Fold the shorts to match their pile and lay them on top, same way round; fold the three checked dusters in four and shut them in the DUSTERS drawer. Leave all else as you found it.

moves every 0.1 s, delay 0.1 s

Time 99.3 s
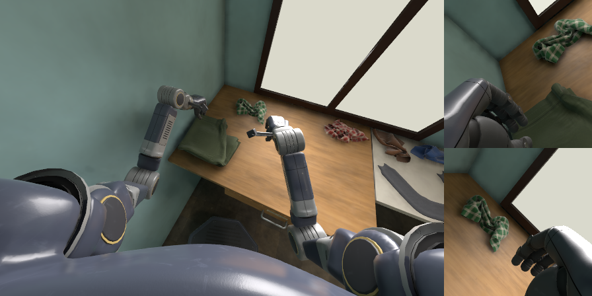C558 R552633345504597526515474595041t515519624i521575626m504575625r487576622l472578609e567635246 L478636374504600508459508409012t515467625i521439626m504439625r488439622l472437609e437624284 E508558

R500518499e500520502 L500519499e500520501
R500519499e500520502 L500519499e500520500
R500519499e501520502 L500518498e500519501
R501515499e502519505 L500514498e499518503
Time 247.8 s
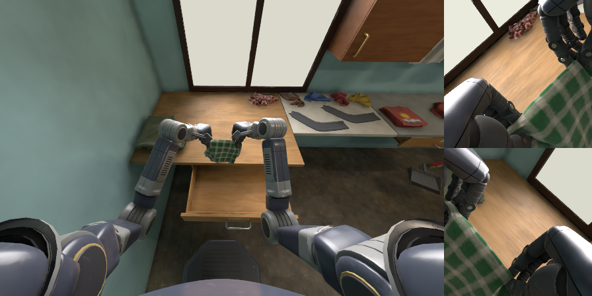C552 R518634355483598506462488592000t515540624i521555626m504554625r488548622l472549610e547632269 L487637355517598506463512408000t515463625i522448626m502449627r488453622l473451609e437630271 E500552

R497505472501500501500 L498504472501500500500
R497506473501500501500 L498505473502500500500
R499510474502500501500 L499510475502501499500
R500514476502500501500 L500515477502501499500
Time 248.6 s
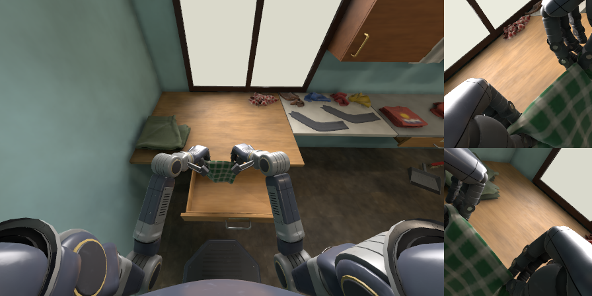C552 R517644333480597511463482591000t515540624i521555626m504554625r488548622l472549610e555639242 L486647333520597511464518409000t515463625i522448626m502449627r488453622l473451609e447639240 E500552

R500517477502500501500 L500516477502500499500
R500516478502500501500 L499517477502500499500
R500516477502500501500 L500517477502500499500e526489462
R500517477502500501500 L500516477502500499500e525487464
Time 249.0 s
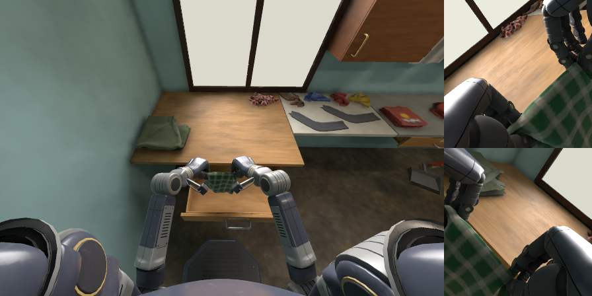C552 R517652324479597514463478591000t515540624i521555626m504554625r488548622l472549610e560638227 L485655323521597515464521409000t515463625i522448626m502449627r488453622l473451609e456637223 E500552

R500517477503500500500 L500516477502500499500
R500516478503500500500 L500516478502500499500
R500513482 L500513482502500499500
R500509487501500501500 L500509487
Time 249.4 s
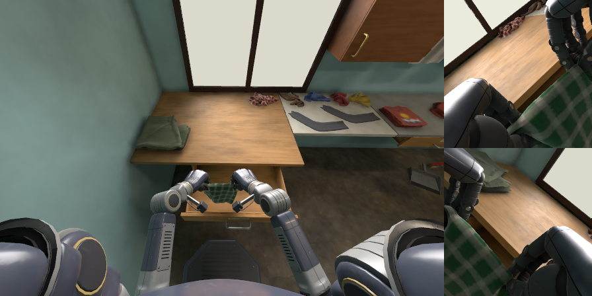C552 R517659314478596518464475590000t515541624i521555626m504554625r488548622l472549610e566633213 L486662314522596518464525410000t515463625i522448626m502449627r488453622l473451609e466631208 E500552

R500505493 L499505493
hold
hold
hold
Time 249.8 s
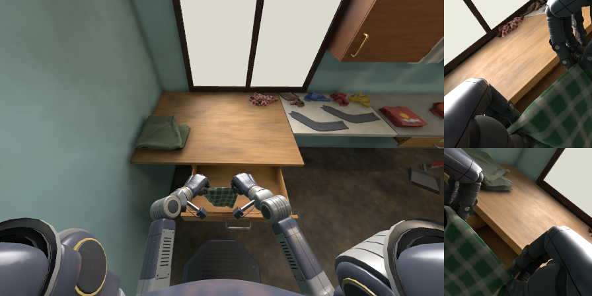C552 R517661312477596519464474590000t515541624i521555626m504554625r488548622l472549610e568631209 L485664312523596518464525410000t515463625i522448626m502449627r488453622l473451609e467628204 E500552

L500499500501500500500
hold
R499499500 L500500499
hold
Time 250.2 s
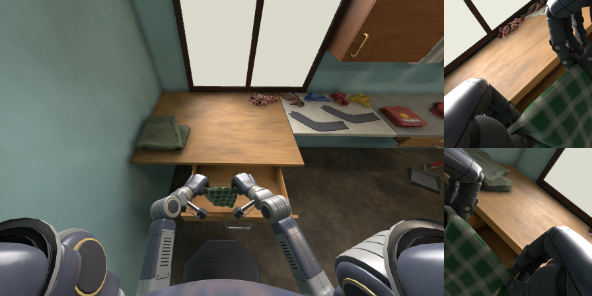C552 R517661312477596519464474590000t515541624i521555626m504554625r488548622l472549610e568631209 L486664312522596519464526410000t515463625i522448626m502449627r488453622l473451609e467628204 E500552

R500500500
hold
hold
hold
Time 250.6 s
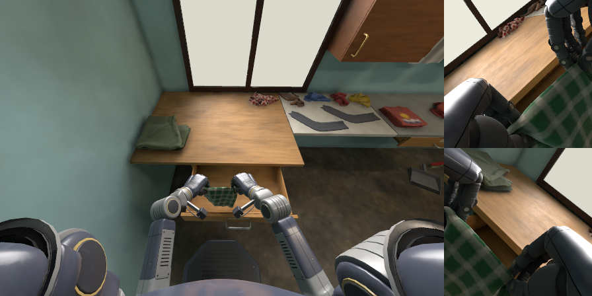C552 R517661312477596518464474590000t515541624i521555626m504554625r488548622l472549610e568631209 L486664312522596519464526410000t515463625i522448626m502449627r488453622l473451609e467628203 E500552

hold
hold
hold
hold
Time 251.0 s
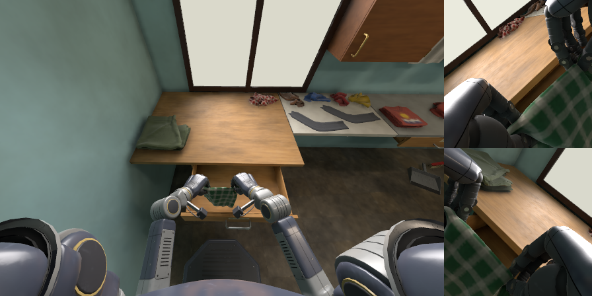C552 R517661312477596519464474590000t515541624i521555626m504554625r488548622l472549610e568631209 L486664312522596519464526410000t515463625i522448626m502449627r488453622l473451609e467628203 E500552

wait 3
R499503498 L500503498
R499507497 L500507497
R500512495 L500511495499500500500
R500515494499500499500 L500515494
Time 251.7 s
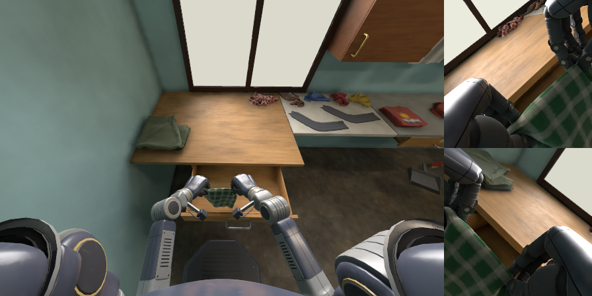C552 R517663312477596519464474590000t515541624i521555626m504554625r488548622l472549610e568631208 L486666311522596519464526410000t515463625i522448626m502449627r488453622l473451609e467628203 E500552

R500516494 L500516494
R500516495 L499516494500500501500
R500516497499500500500 L500516497499500501500
R500515501498500500500 L500515501498500501500
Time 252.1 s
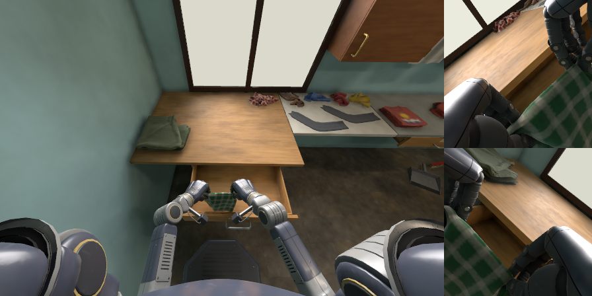C552 R517671309478596517464475590000t515541624i521555626m504554625r488548622l472549610e569630206 L486673309522596517464524410000t515463625i522448626m502449627r488453622l473451609e467627201 E500552

R499513506498500499500 L500513507498500501500
R499513510497500499500 L500513510497500501500
R500513511497500499500 L500513511497500501500
R500513511497500498500 L500513511497500501500
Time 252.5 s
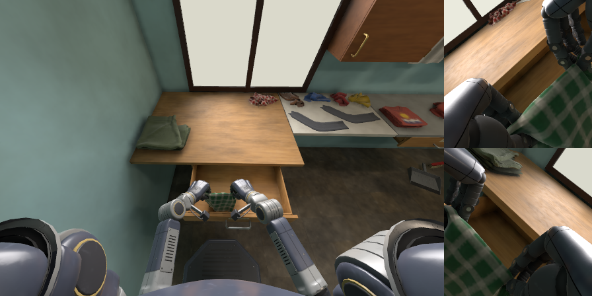C552 R517677312479597513463480591000t515540624i521555626m504554625r488548622l472549610e568632210 L486680312520597513464520409000t515463625i522448626m502449627r488453622l473451609e466629205 E500552

R500513510497500498500 L500513510497500501500
R500513511497500499500 L499513510497500501500
R500513511497500499500 L500512510498500501500
R500512510498500499500 L500512511498500501500
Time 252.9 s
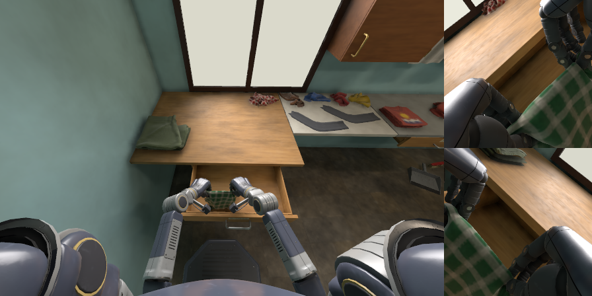C552 R517683317481598508463485592000t515540624i521555626m504554625r488548622l472549610e565635216 L485686317519598509463515408000t515463625i522448626m502449627r488453622l473451609e463633212 E500552

R500512510498500499500 L500512511498500501500
R500513511498500499500 L500511510498500501500
R500513511498500499500 L500511510498500501500
R500512510498500499500 L500511511498500501500
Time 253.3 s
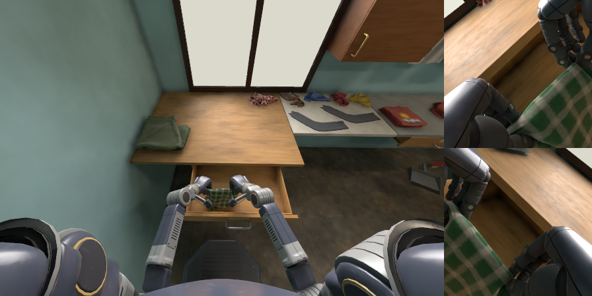C552 R517689322483598505463489592000t515540624i521555626m504554625r488548622l472549610e562637222 L486692322517598505463511408000t515463625i522448626m502449627r488453622l473451609e459636219 E500552

R500512510498500499500 L500511510498500501500
R500513510498500499500 L500511510498500501500
R500513510498500499500 L501512510498500501500
R500513510498500499500 L500511510498500501500
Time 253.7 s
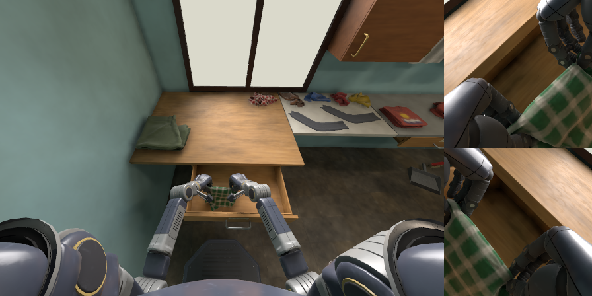C552 R517695327484599501462493592000t515540624i521555626m504554625r488548622l472549610e560638229 L486697327516599502463507407000t515463625i522448626m502449627r488453622l473451609e455638226 E500552

R500512511498500499500 L500511511498500501500
R500512511 L500511511498500501500
R500512511499500499500 L500510511
R500512511498500499500 L500509511499500501500
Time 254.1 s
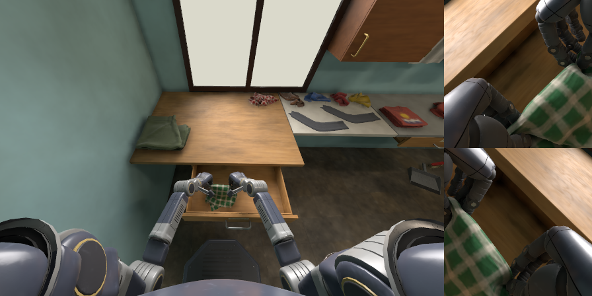C552 R517701332485599498462496592000t515540624i521555626m504554625r488548622l472549610e557639235 L485702332514599498463504407000t515463625i522448626m502449627r488453622l473451609e450639234 E500552

R500512511498500499500 L500510511498500501500
R500512510498500499500 L500510511
R500509509 L501507509499500500500
R500506506 L500505505
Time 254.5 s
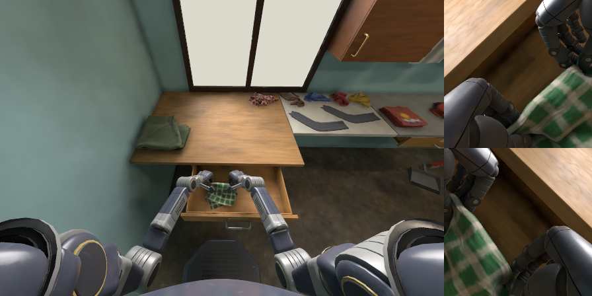C552 R517707337487599495462500592000t515540624i521555626m504554625r488548622l472549610e554639242 L486707337513599496463501407000t515463625i522448626m502449627r488453622l473451609e446639242 E500552

R501503502 L500502502
hold
hold
hold
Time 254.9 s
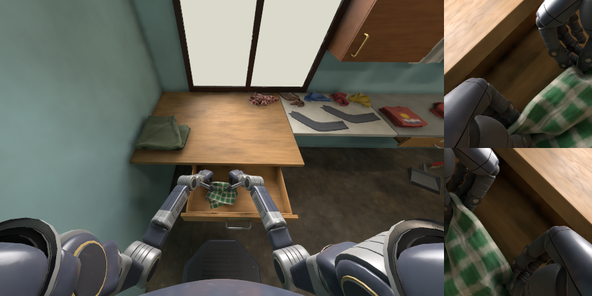C552 R517708338487599495462499592000t515540624i521555626m504554625r488548622l472549610e554639244 L486708338513599495463501407000t515463625i522448626m502449627r488453622l473451609e445638245 E500552

hold
R500504497 L500504497
R500507496 L500507495
L500505496
R500502498499500500500
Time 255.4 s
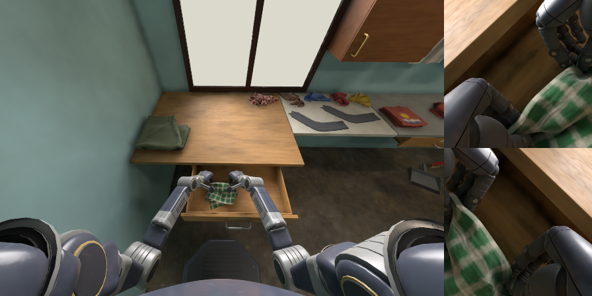C552 R517710337487599495462499593000t515540624i521555626m504553625r488548622l472549610e554639244 L486710337513599495463501407000t515463625i522448626m502449627r488453622l473451609e445639244 E500552

hold
hold
R500499499
hold
Rt504530484i499481491m501491495r500501500l500502500 Lt505463481i497522489m503512493r500499500l499498500
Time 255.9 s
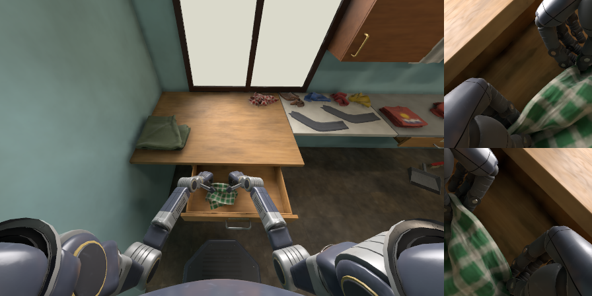C552 R517710337487599494462500593000t515541624i521555626m504553625r488548622l472549610e554639244 L486710337513599495463501407000t515463625i522448626m502449627r488453622l473451609e445639244 E500552

Rt502514493i500493496m500500498r499508500l498507500 Lt502480491i499507497m502501497r499492500l498492501
Rt500494500i501506499m500509500r500513501l499515500 Lt500501498i499493499m502490499r500485500l499486501
Rt500486501i502510500m500512501r500516500l500515500 Lt499511500i499487500m502485500r500484500l500485500
Rt500484502i500511501m500512501r500510499l501511500 Lt500515501i499484500m502485500l501489499
Rt500489501m500506500r500506499l501506499 Li500490499m501489500r500494500
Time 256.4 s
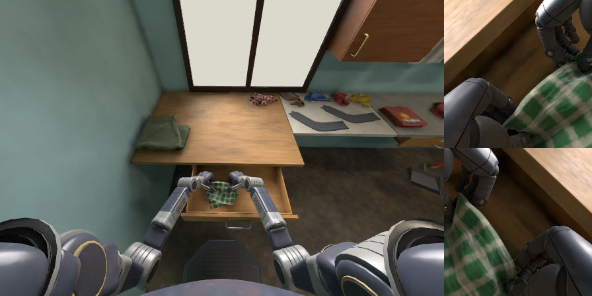C552 R517710337487599494462500592007t515538623i521559625m504560625r487560622l472562610e554639244 L486710337513599495463501407006t515463623i521441626m504442625r487440622l471439610e445639244 E500552

Rt500496500i500502500r500503500 Lt500504500i500498499m500497500l501496499
Rm500499500 Li500503499
Rl500501500 Ll500499500
Lt500499500
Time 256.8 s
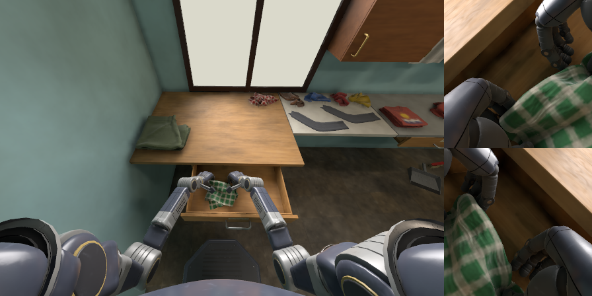C552 R517710337487599494462500593023t515528624i521566625m504566625r487566622l473568609e554639244 L486710337513599495463501407025t515473624i521433625m504433625r487434622l473432609e445639244 E500552

hold
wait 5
R500495499 L500495499
R500490499 L500490499
R500485499 L500485499
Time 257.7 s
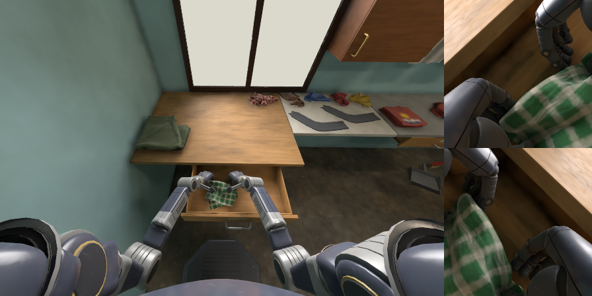C552 R517709337487599494462500593023t515527624i521566625m504566625r487566622l473569609e554639244 L486709337513599495463501407023t515472624i521434625m504434625r487434622l472432609e445639244 E500552

R500482499 L500481500
R500480499 L500480500
R500480499 L500480499
R500480500 L500480499
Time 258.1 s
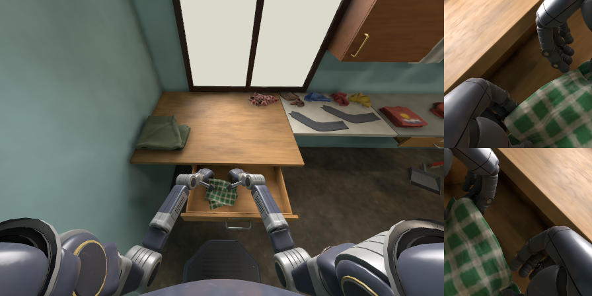C552 R517702337487599495462500593023t515527624i521566625m504566625r487566622l473569609e554639242 L486702337513599495463501407023t515472624i521434625m504434625r487434622l472432609e446639242 E500552

R501480499 L499479499499500501500
R504478496501499499500 L497478496500501502500
R508477493501498497500 L494477493501502502500
R510477490501498496500 L492477490501502503500
